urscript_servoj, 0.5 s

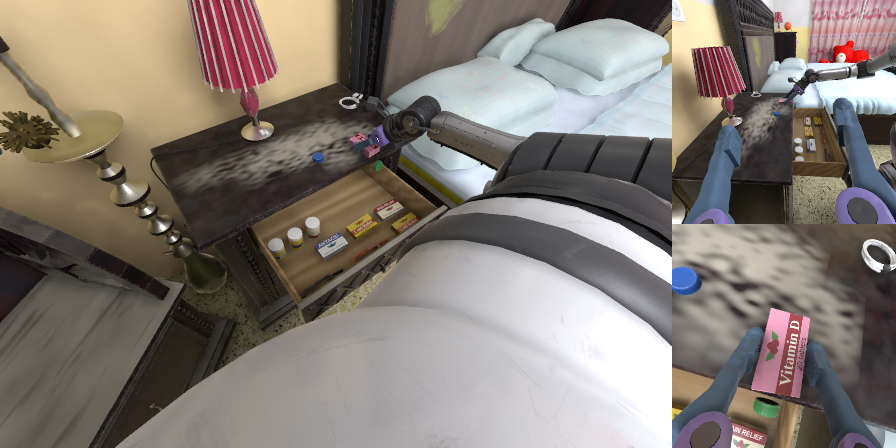R joints -22 60 17 100 -124 43 6, 475 -571 180, 71 -5 -71, -6 -100 1, 45. L joints 50 20 -22 82 114 -80 137, 546 70 458, -10 -99 -7, -97 8 23, 100. Torso joints 74. Camera 91 -52 649, 41 -42 -81, -72 -70 0
servoj([-0.3811, 1.0429, 0.2923, 1.7538, -2.1599, 0.7482, 0.1124]) # right
rq_move(139) # right
servoj([0.8641, 0.3451, -0.3784, 1.4263, 1.9811, -1.3898, 2.3949]) # left
rq_move(0) # left
set_torso([0.074])

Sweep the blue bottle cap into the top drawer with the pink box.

servoj([-0.2509, 1.0974, 0.1820, 1.7817, -2.1373, 0.7929, 0.1339]) # right
rq_move(143) # right
